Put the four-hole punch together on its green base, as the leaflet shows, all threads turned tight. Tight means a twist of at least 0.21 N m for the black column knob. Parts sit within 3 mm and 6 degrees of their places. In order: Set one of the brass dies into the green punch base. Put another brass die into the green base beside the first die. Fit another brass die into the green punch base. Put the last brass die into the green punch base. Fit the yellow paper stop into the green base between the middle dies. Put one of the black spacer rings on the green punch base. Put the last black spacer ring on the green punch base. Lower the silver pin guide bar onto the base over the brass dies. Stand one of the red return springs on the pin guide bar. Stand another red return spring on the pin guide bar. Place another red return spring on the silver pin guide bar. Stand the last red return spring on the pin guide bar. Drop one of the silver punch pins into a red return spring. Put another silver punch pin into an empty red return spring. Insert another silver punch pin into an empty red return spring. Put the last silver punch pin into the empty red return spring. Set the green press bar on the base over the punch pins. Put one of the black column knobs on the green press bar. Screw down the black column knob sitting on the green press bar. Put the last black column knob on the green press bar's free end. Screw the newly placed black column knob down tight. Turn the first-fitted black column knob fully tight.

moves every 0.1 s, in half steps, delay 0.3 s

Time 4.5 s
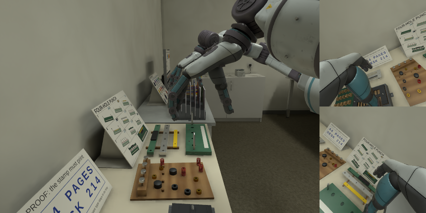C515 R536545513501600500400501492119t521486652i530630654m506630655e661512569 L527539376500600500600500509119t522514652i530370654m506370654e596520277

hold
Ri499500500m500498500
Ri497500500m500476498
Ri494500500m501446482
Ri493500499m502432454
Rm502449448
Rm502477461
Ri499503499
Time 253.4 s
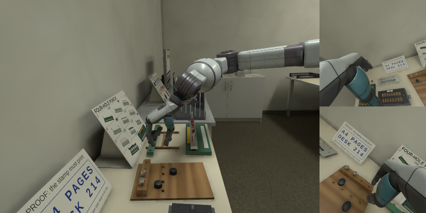C515 R496590436498600500400498494017t521532653i523584655m508555593e594519532 L529474352500600499598500521119t522514652i530370654m506370654e611473272

R465520447
R481524474
R494518492
hold
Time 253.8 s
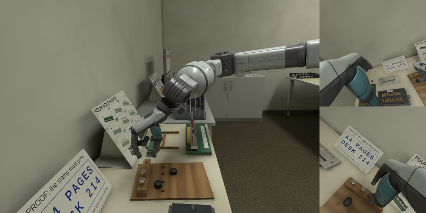C515 R485593419498600500400498494017t521532653i523584655m508555593e582520514 L529474351500600499598500521119t522514652i530370654m506370654e611473272

hold
hold
R499518499
R497534500
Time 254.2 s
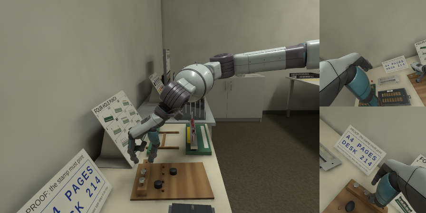C515 R483595416497600500400497494017t521532653i523584655m508555593e579522510 L529474352500600499598500521119t522514652i530370654m506370654e611473272

R499544501
R499540501
R500532500
R500524500
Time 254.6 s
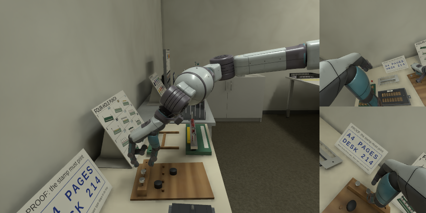C515 R483600416497600500400497494017t521532653i523584655m508555593e580524510 L529474351500600500598500521119t522514652i530370654m506370654e611473271

R500512500
hold
hold
Rt500503500i500499500
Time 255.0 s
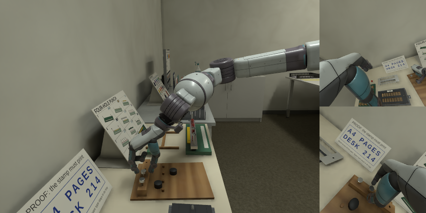C515 R483606416497600500400497494017t521532653i523584655m508555593e580528509 L529474352500600500598500521119t522514652i530370654m506370654e611473272

Rt500507500i500496500
hold
Rt500505500i501496500
Rt500504500i501496500
Rt500504500i501496500
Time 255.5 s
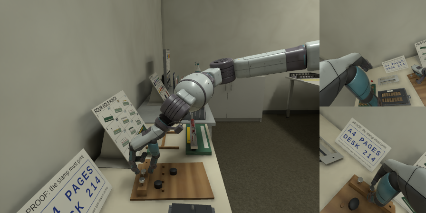C515 R483606416497600500400497494014t521534653i523583655m508555593e580529509 L529474352500600500598500521119t522514652i530370654m506370654e611473272

Rt500504500i500496500
Rt500501500i499500500
Rt500505498i500495498m500500498
Rt501510497i502490497m500499496
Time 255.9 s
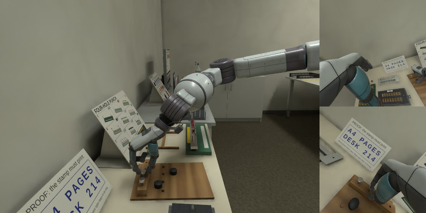C515 R483606416497600500400497494005t522540654i524578655m508555593e580529509 L529474352500600500598500521119t522514652i530370654m506370654e611473272

Rt501514496i502486496
Rm500500496
Rm500500496
Rt502513496m500500496
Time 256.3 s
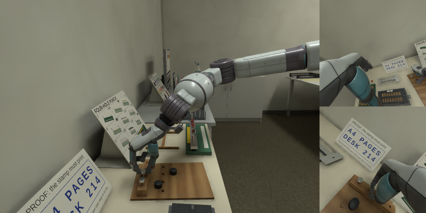C515 R483606416497600500400497494003t521542653i524577654m508554591e580529509 L529474352500600500598500521119t522514652i530370654m506370654e611473272

Rm500500496
R500496500t501507498i501493498m500500496e500490503
R500480500t501505499i501495499m500500496e499484501
R500462500m500500496e500480506
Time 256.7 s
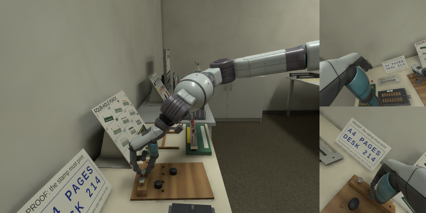C515 R483606416497600500400497494003t521542653i524576654m508554586e580529509 L529474352500600500598500521119t522514652i530370654m506370654e611473272

R500450500m500501497e500474508
R504452504
R512456522
R525464546
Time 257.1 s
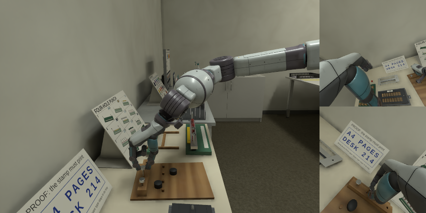C515 R483601417496600500400496494004t521541653i524577655m509554581e580526509 L529474352500600500598500521119t522514652i530370654m506370654e611472271

R541474573t501507498
R550478587t502508498i501493498m500500499e551484582
R553484595t502509497i501491497e560480588
R551484594t502510497i501490497e564480586
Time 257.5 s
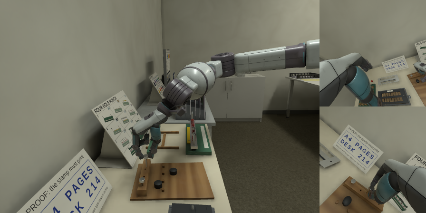C515 R487593423496600500400496494004t521541653i524577655m508555580e582522515 L529474351500600500598500521119t522514652i530370654m506370654e611473271

R553488592t502512496i502489496e568488582
R553488592t502513496i502488496e571490576
R554490594e577484576
R556492595
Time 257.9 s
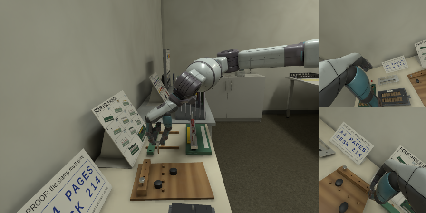C515 R498589442496600500400496494004t521542653i524576654m509555579e594518533 L529474352500600500598500521119t522514652i530370654m506370654e611473271

R553490595
R551488594
R554492594
R554494594t501511497i501489497m500501499e593488556
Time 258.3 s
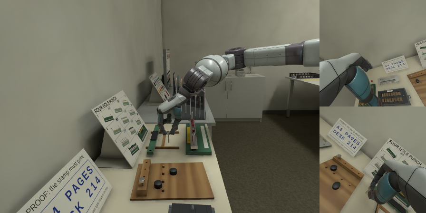C515 R510587462496600500400496494003t521542653i524576654m509555579e611516549 L529474352500600500598500521119t522514652i530370654m506370654e611473271

R551492594t501510497i501491497e592484549
R551492594t501509498i501492498e593484545
R554494594t502505499i501495499
R554494594m500500501
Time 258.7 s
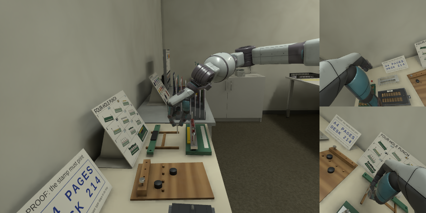C515 R521585481496600500400496494003t521542653i524576654m509556579e630514562 L529474352500600500598500521119t522514652i530370654m506370654e611473271

R551494594500500500500i501494499
R553498592t501505499
R553500592
R548504585i500495498
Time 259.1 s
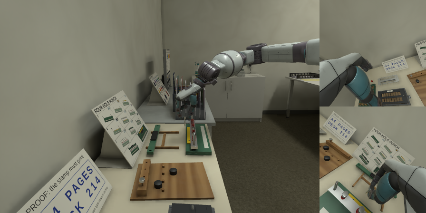C515 R533583501496600500400496494004t522542653i524577655m509556579e650512570 L529474352500600500598500521119t522514652i530370654m506370654e611473271

R534514560m500499501
R518520534t501507498i501495498
R506516514
Ri501495499
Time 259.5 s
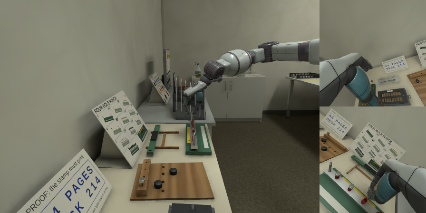C515 R543584519496600500400496494005t522541653i524576654m509556579e670510575 L529474352500600500598500521119t522514652i530370654m506370654e611473272

Rt500505498
hold
R500500500
R500504500
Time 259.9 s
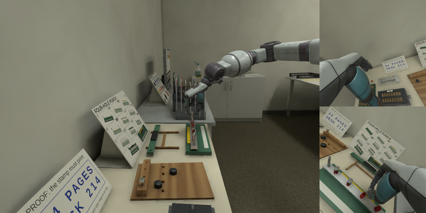C515 R545586522496600500400496493004t522542653i524577654m509555580e674509575 L529474351500600500598500521119t522514652i530370654m506370654e611473271

R500510500
R500512500
R500510500
R500510500
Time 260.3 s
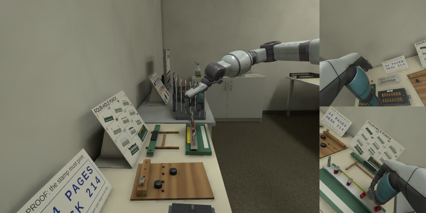C515 R545587522496600500400496494004t521542653i524577654m509555580e673509575 L529474352500600500598500521119t522514652i530370654m506370654e611473272

R500510500
R500512500
R500512500
R500512500
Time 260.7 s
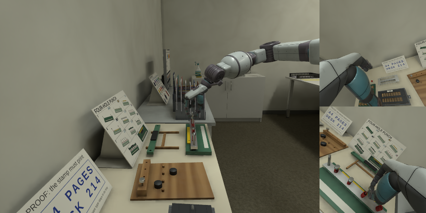C515 R545589522497600500400497494004t521542653i524577654m509555580e673510575 L529474352500600500598500521119t522514652i530370654m506370654e611473272

R500512500
R500512500
R500510500
R500510500
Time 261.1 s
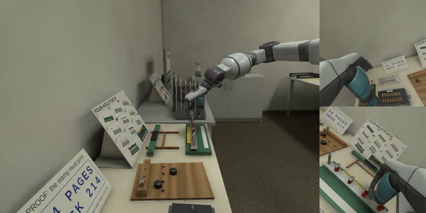C515 R545592522496600500400496493004t521542653i524577654m509555580e672510575 L529474352500600500598500521119t522514652i530370654m506370654e611473272

R500510500
R500510500
R500506500
R500506500
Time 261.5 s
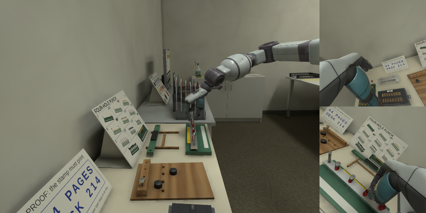C515 R545594522496600500400496494004t521542653i524577654m509555580e672510575 L529474352500600500598500521119t522514652i530370654m506370654e611473272

R500506500
R501508501
R501510501
R500512500
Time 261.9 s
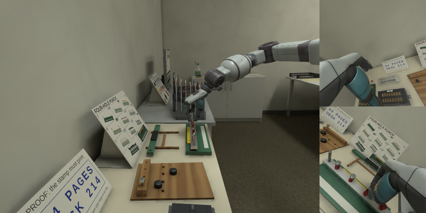C515 R545596522496600500400496494004t521542653i524577654m509555580e671510575 L529474352500600500598500521119t522514652i530370654m506370654e611473272

R500512500
R500512500
R500510500
R499508499
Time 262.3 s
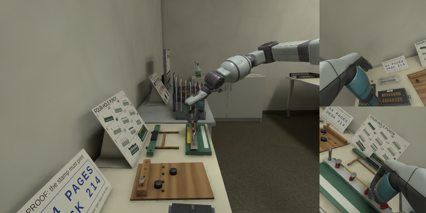C515 R545598522496600500400496494004t521542653i524577654m509555580e671510575 L529474352500600500598500521119t522514652i530370654m506370654e611473272

R500506500
hold
R500500500
hold
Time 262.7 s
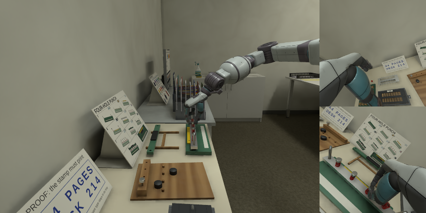C515 R545600522496600500400496494004t521542653i524577654m509555580e670511575 L529474352500600500598500521119t522514652i530370654m506370654e611473272

hold
hold
hold
hold
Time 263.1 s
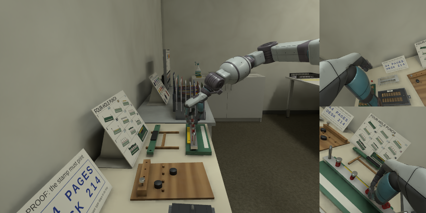C515 R545600522496600500400496494004t521542653i524577654m509555580e670511575 L529474352500600500598500521119t522514652i530370654m506370654e611473272

hold
Rt501503499i500496499
Rt500501500i500499500
Rt500499500i500501500
hold
Rt500499500i500501500
Rt500499500i500501500
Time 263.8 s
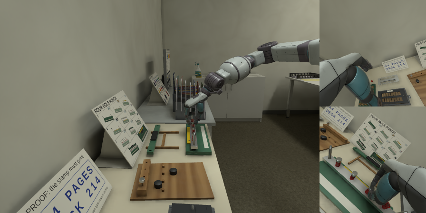C515 R545600522496600500400496494005t521541653i524577655m509555580e670511575 L529474352500600500598500521119t522514652i530370654m506370654e611473272

Rt500497500i499503500
hold
Rt500497500m500500502
Rt500497500i500501500m500501505
Rm500499505
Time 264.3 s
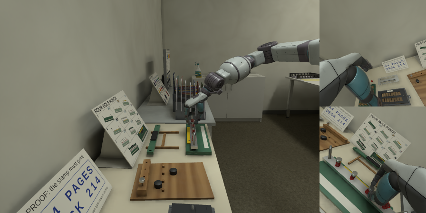C515 R545600522496600500400496494009t521538653i523580655m509555580e670511575 L529474352500600500598500521119t522514652i530370654m506370654e611473272

Rt500498500m500497506
Rm500498506
Rm500499505
hold
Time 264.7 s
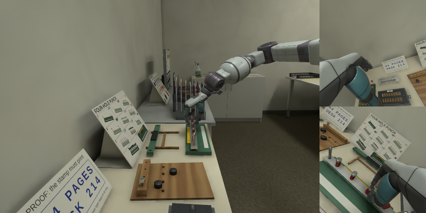C515 R545600522496600500400496494013t521535653i523582655m509555585e670511575 L529474352500600500598500521119t522514652i530370654m506370654e611473272

R499494499t500497500i499503500m500501503
R497476492
R488462475m500501502
R472460445
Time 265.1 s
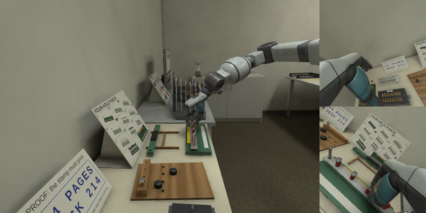C515 R545600522496600500400496494012t521535653i523582655m509553590e670511575 L529474352500600500598500521119t522514652i530370654m506370654e611473272

R457468417
R451478403
R448484401m500500501
R448488401
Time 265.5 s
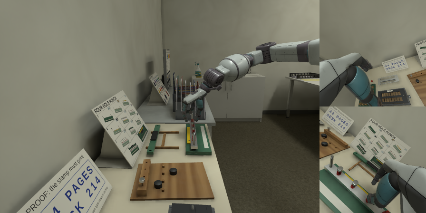C515 R541593514496600500400496494017t521532653i523585655m509554592e667511574 L529474352500600499598500521119t522514652i530370654m506370654e611473272

R448490401e403514465
R450494399e400506460
R450494399e400506454
R450496399e406514451
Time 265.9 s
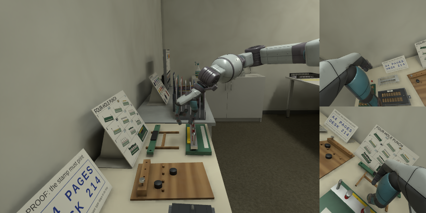C515 R530590494497600500400497494017t521532653i523585655m509554593e648514569 L529474352500600499598500521119t522514652i530370654m506370654e611473272

R450496399e408516445
R448498401e411512442
R448500401
R448500401
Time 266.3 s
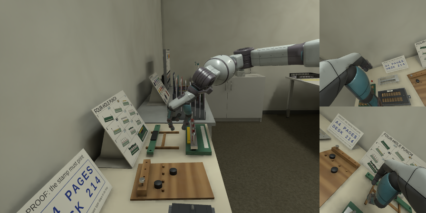C515 R519588472497600500400497494017t521532653i523585655m509554593e627517560 L529474351500600499598500521119t522514652i530370654m506370654e611473272

R450502399
R450502399e423508424
R451502401e428502422
R450502399
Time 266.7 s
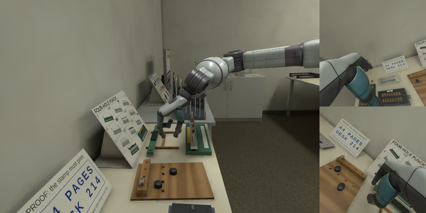C515 R508589452497600500400497494017t521532653i523585655m509554593e608520547 L529474352500600499598500521119t522514652i530370654m506370654e611473272

R451508401
R448506401e440510412
R450508402e444508408
R451510403e449510406
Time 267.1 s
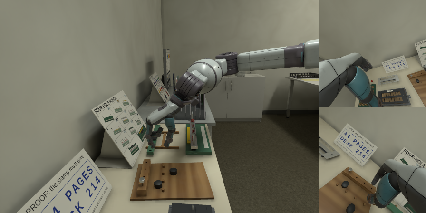C515 R497589430497600500400497494017t521532653i523585655m509554593e592521530 L529474352500600499598500521119t522514652i530370654m506370654e611473272

R456516413e459514413
R469524440e473516438
R482522469
R494516492
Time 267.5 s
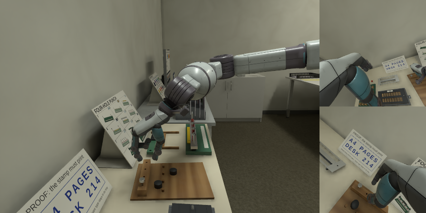C515 R486591410497600500400497493017t521532653i523585655m509554593e580523510 L529474352500600499598500521119t522514652i530370654m506370654e611473272

hold
hold
hold
R500518500
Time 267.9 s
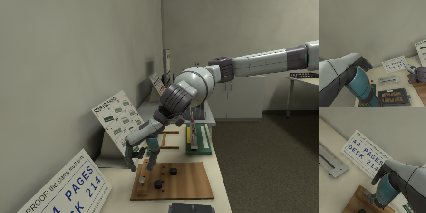C515 R483595404497600500400497493017t521532653i523585655m509554593e576526501 L529474352500600500598500521119t522514652i530370654m506370654e611473272

R499534501
R500544503
R499540501
R500532500e501512496
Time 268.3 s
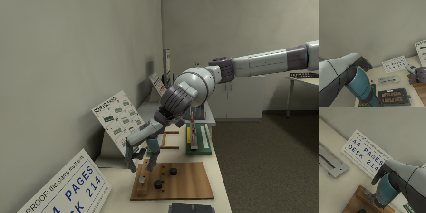C515 R483597404496600500400496493017t521532653i523585655m509554593e576527501 L529474351500600500598500521119t522514652i530370654m506370654e611473272

R500524500e500506497
R500512500
hold
hold
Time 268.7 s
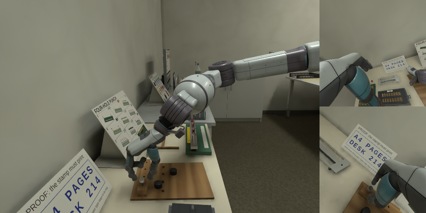C515 R483605404496600500400496493017t521532653i523585655m509554593e576531500 L529474352500600499598500521119t522514652i530370654m506370654e611473272

Ri500498500
Rt501504500i501495500
hold
Ri501495500
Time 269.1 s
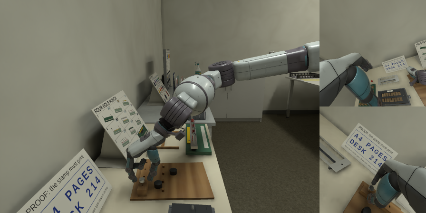C515 R483606404496600500400496493017t521532653i523585655m509554593e576531500 L529474352500600500598500521119t522514652i530370654m506370654e611473272

Rt500503500i500495500
hold
Rt500502500i500495500
Rt500503500i501495500
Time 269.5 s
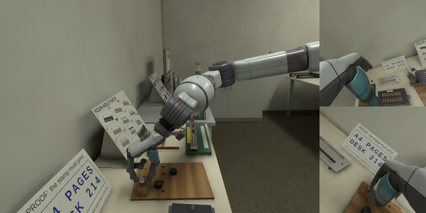C515 R483606404496600500400496493011t521536653i524579655m509554593e576531500 L529474352500600500598500521119t522514652i530370654m506370654e611473272

Ri500497500
Rt500503501i500501500
Rt500501500i500496499
Rt501506498i502490497m500500497
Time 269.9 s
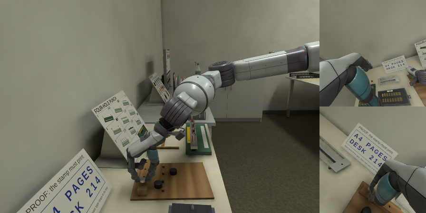C515 R483606404496600500400496493006t522538653i524575655m509554593e576531500 L529474352500600500598500521119t522514652i530370654m506370654e611473272

Rt501510496i503485495m500499496
Rt501512496i502485495
Rt501513497i502486496m500500496
Ri502487496m500500496
Rt501508498i501491498m500500496
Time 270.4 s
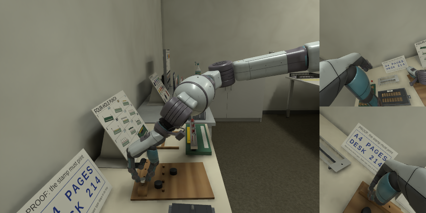C515 R483606404496600500400496493004t522539653i524573655m509554591e576531500 L529474352500600500598500521119t522514652i530370654m506370654e611473272

Rt501505499i501495499m500500496
Rm500500496
R500498500t501505499i501494498m500500496
R500482500m500501497
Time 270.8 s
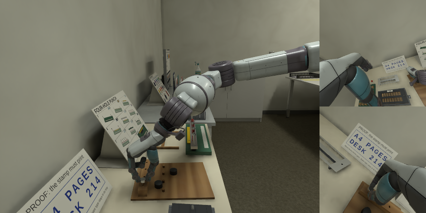C515 R483606404496600500400496493003t521539653i524573655m509554586e576531500 L529474352500600500598500521119t522514652i530370654m506370654e611473272

R500462500
R500446500
R504446504e500470511
R513454529e509472531
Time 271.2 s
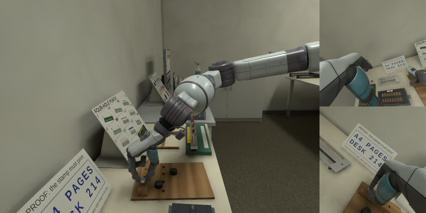C515 R483605404496600500400496493004t521539653i524573655m509554581e576531500 L529474352500600500598500521119t522514652i530370654m506370654e611473272

R525468560e524480559
R537478586t501506498m500501499e538484584
R543482597499500499500t501508498i501493498e547486592
R546484602t501509497i501491497m500501498e554486594
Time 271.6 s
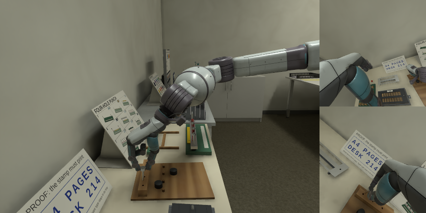C515 R484594406496600500400496493005t521538653i524573655m509555581e577525504 L529474351500600500598500521119t522514652i530370654m506370654e611473272

R546486602t502511497i502490497e560486591
R546486602t502512497i502488496e563488585
R544490601t502513497i502487496e567486584
R546492602e569488578
